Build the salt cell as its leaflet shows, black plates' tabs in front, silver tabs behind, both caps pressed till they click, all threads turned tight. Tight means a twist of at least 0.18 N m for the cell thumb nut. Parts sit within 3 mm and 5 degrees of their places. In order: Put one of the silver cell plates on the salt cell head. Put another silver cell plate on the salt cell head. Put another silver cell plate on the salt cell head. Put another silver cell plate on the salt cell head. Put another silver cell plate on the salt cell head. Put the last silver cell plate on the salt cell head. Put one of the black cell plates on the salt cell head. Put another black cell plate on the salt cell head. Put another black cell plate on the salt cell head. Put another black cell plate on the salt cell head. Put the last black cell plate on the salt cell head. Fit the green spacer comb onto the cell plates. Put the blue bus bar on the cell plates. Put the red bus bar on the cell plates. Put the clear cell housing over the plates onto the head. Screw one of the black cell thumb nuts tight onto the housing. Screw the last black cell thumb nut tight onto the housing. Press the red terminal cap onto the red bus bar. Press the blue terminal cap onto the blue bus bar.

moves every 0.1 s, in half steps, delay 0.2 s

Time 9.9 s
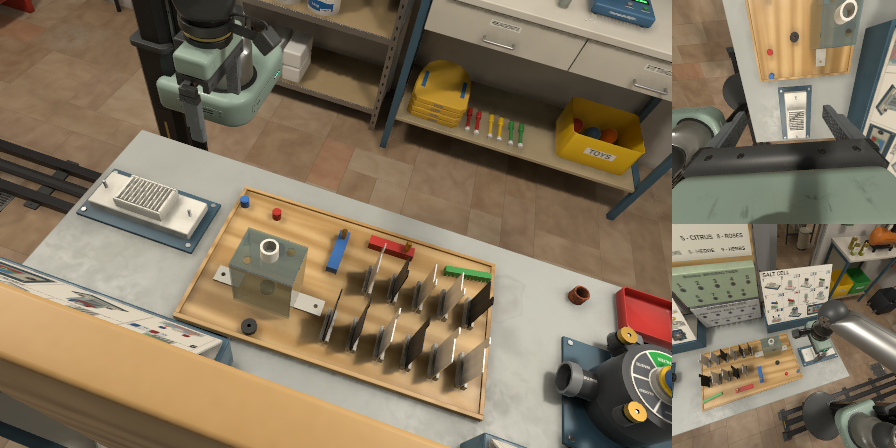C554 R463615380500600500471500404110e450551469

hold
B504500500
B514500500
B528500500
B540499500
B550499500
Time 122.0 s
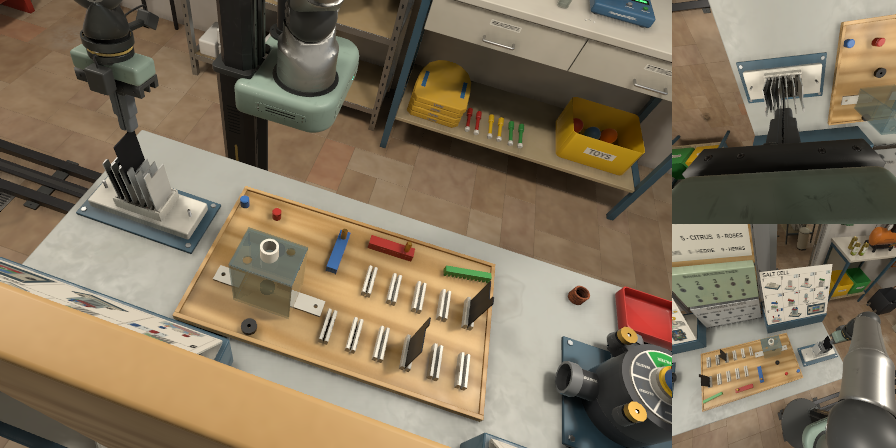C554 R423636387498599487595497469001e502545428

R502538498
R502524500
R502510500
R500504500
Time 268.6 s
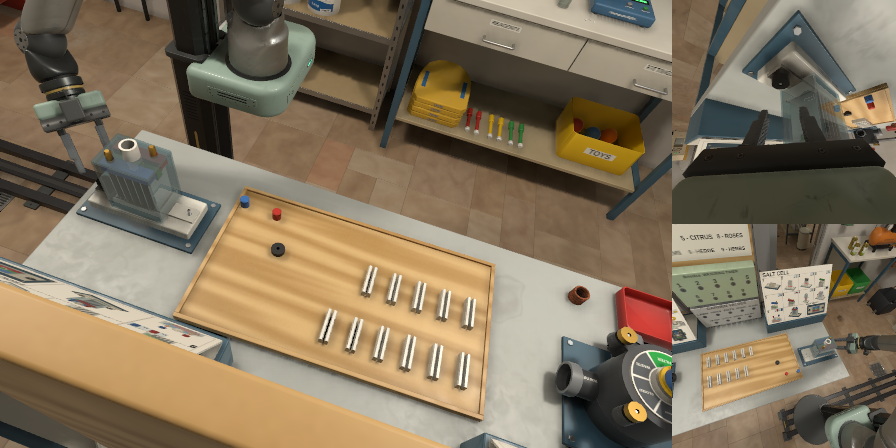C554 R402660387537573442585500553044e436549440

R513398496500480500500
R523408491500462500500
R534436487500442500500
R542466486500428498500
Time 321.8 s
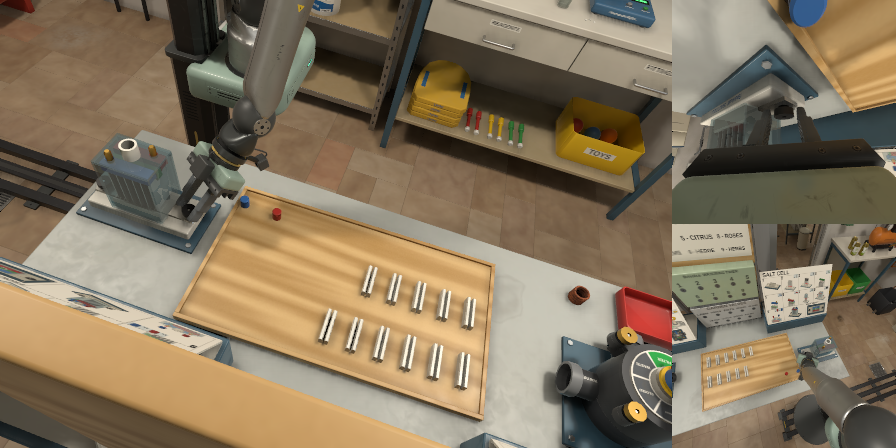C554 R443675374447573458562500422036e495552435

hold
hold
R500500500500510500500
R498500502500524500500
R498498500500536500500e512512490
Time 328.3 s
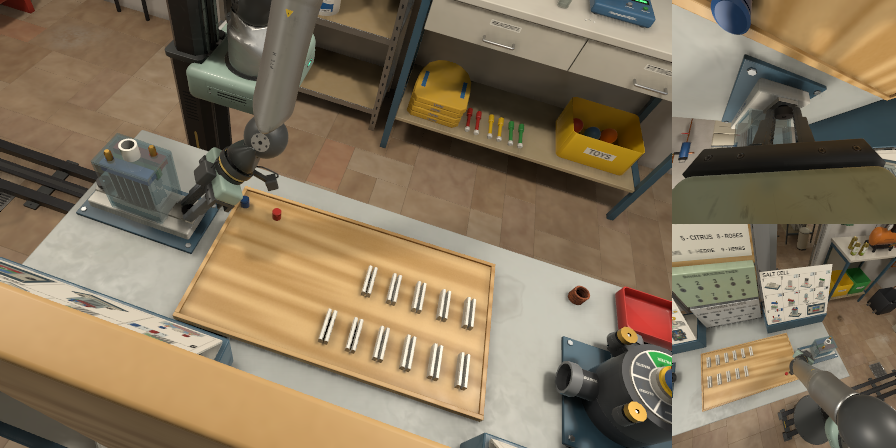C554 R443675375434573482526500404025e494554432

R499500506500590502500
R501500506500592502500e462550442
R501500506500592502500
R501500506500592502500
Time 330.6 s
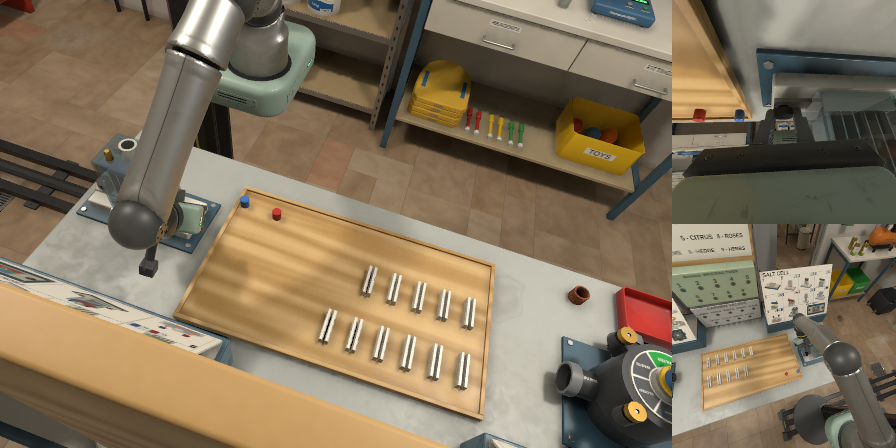C554 R444675377508573567401500511025e465579406

hold
R500500502500488500500
R499500504502470502500
R497500504500444502500
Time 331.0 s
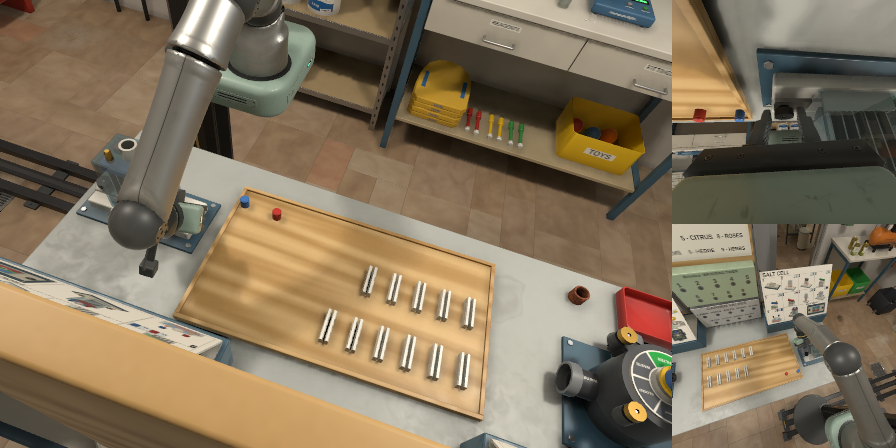C554 R444675377507573567401500510036e465579406

R494500499500416500500
R494500499500398500500
R496500497500392502500
R495498495500392502500
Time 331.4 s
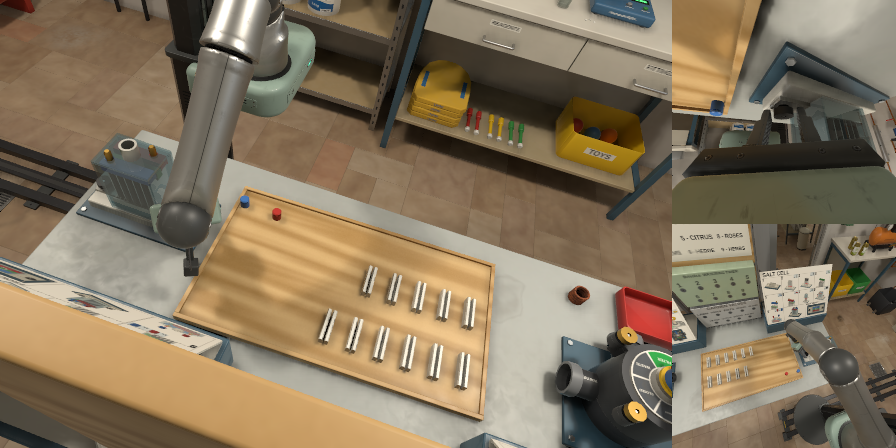C554 R443675377473573563408500461036e474576408

R495498491500390500500
R497498492500390500500
R499498492498392502500
R503500494500406500500
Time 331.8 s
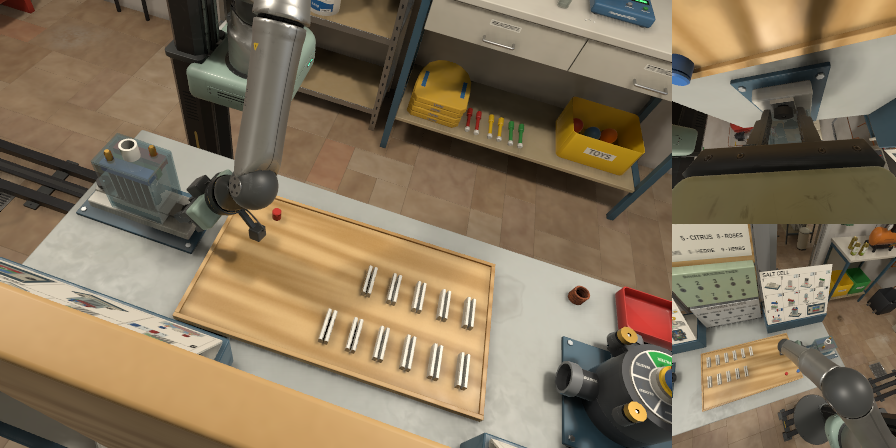C554 R442675376436573522467500406036e487564418

R505500497500428500500
R501500496500440500500
R502500498500444500500
R502500500500452500500
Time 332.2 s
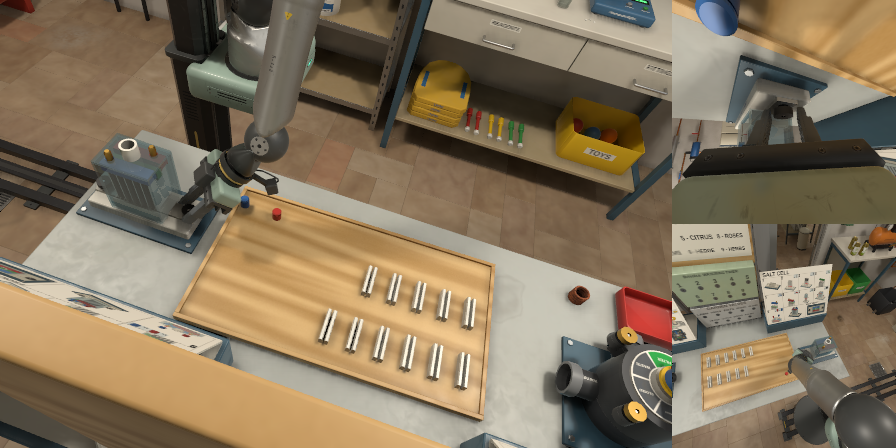C554 R442675375435573478531500405036e494555431

R502500500500462500500e498490512
R502500500500478500500
R500500498
R502500498500498500500
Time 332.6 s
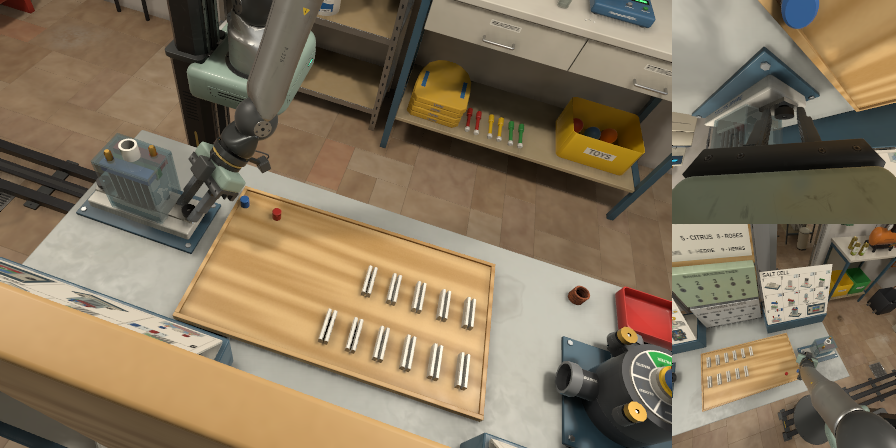C554 R443675375446573459560500420036e499553435

hold
hold
R500500500500500500464
hold
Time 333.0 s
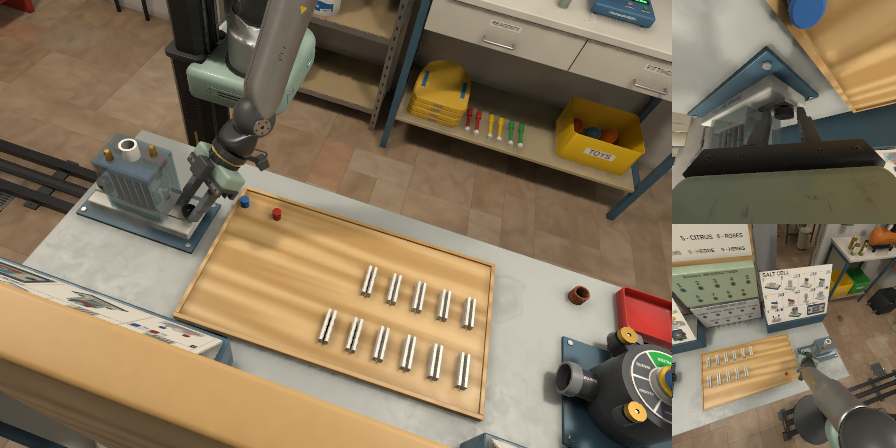C554 R443675375447573458562500421036e497552435

hold
hold
R498500500500502500500
R498500500500514500500e518510499
R498498500500530500500e519512495
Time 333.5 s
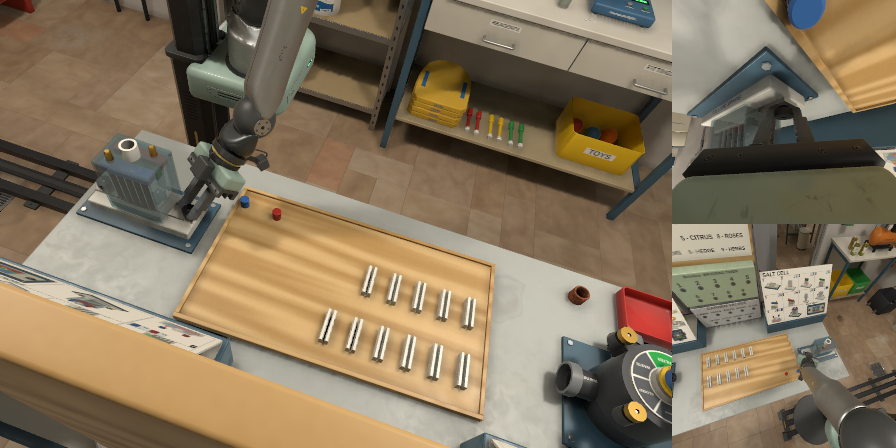C554 R443675375447573458562500421025e497552435

R498500500498542502500e484506484
R498500502498552502500e448502470
R498500502500558500500
R497500504498568500500e468522457
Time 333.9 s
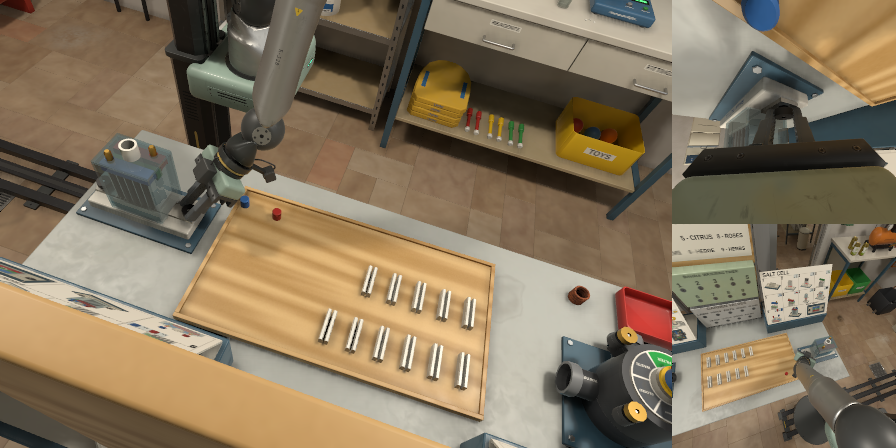C554 R443675375437573473540500408025e497554434

R497500504498584500500
R499500506500580500500
R501500504500558500500
R501500504500536500500
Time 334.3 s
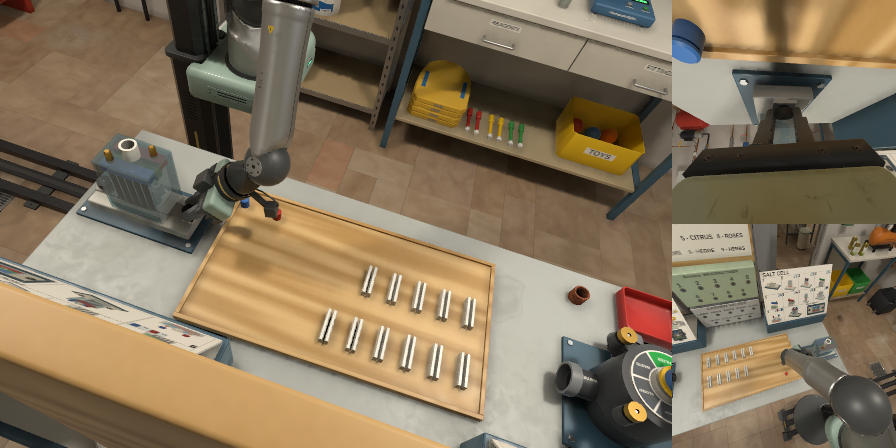C554 R443675376433573511484500401025e488558424

hold
hold
R500500502500506500500
R500500502500512500500
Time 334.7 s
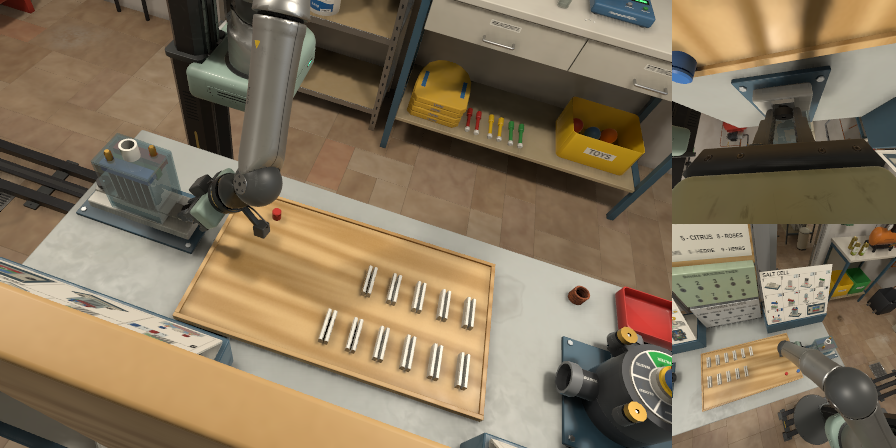C554 R443675376437573525463500407025e486563419

R500500502500518500500
R501500504500524500500
R501500504500528500500
R501500504500530500500
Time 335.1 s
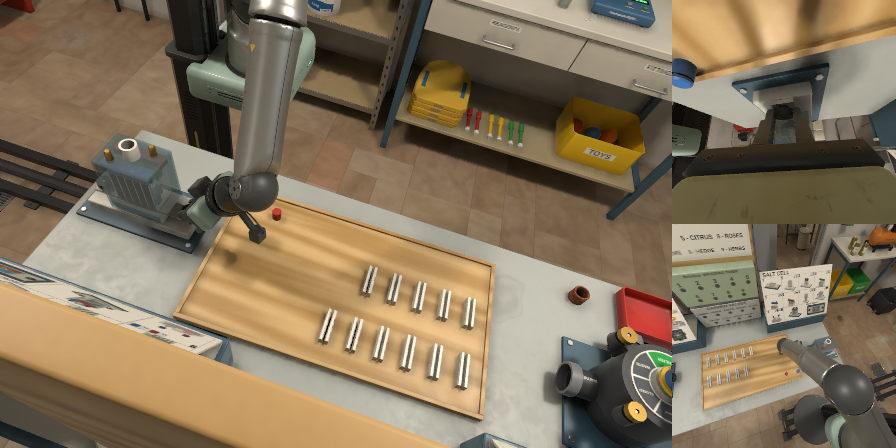C554 R443675376440573532453500412025e485564418

R501500504500530500500
R501500504500530500500
R501500504500530500500
R501500504500528500500
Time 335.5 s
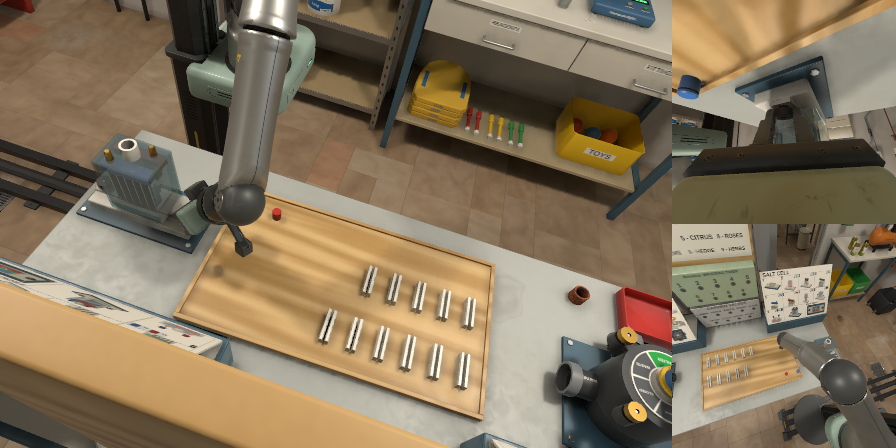C554 R443675376449573544435500424025e482568414

R501500504500530500500
R501500504500530500500
R501500504500530500500
R501500504500530500500
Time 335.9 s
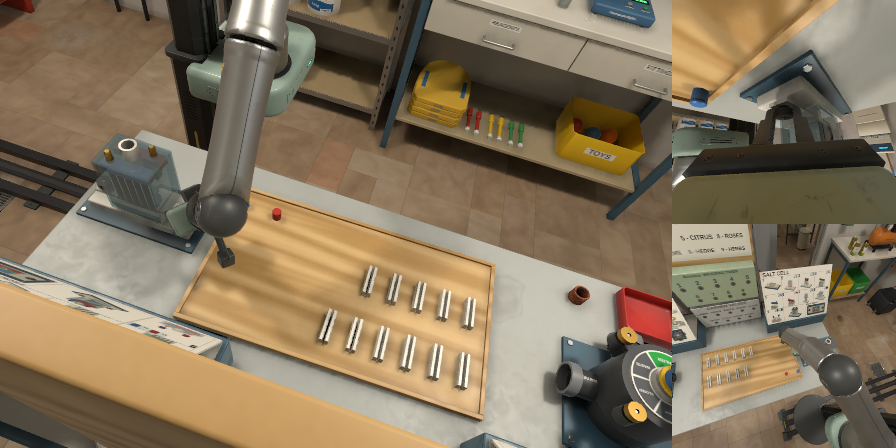C554 R443675376460573555420500441025e479571411

R501500504500530500500
R501500504500530500500
R501500504500530500500
R501500504500530500500
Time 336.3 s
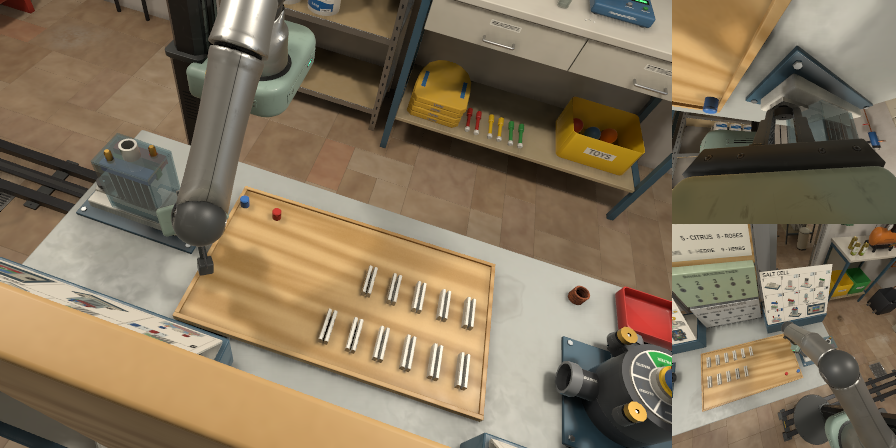C554 R444675377473573562409500460025e476574409

R501500504500530500500
R502500502500532500500
R502500502500532500500
R502500502500532500500
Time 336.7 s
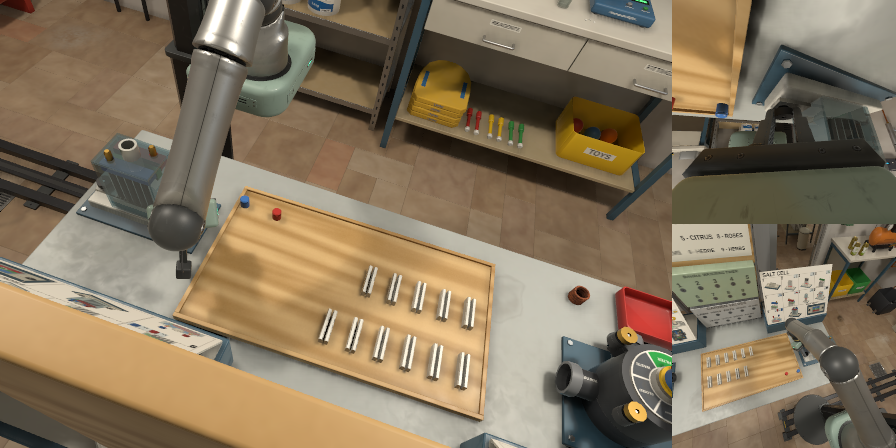C554 R444675377486573567402500480025e472577407

R502500502500532500500
R502500502500528500500
R502500502500520500500
R502500502500512500500
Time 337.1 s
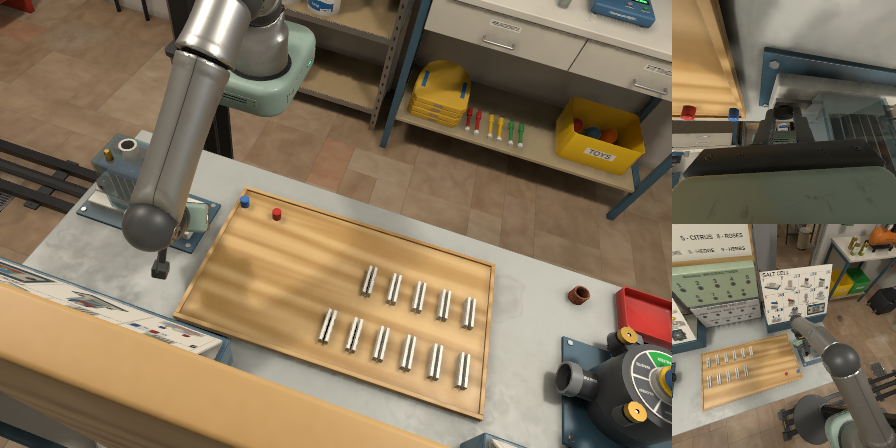C554 R444675377501573568400500502025e467578406

R500500500500500500500
hold
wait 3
R500500500500498500511
hold
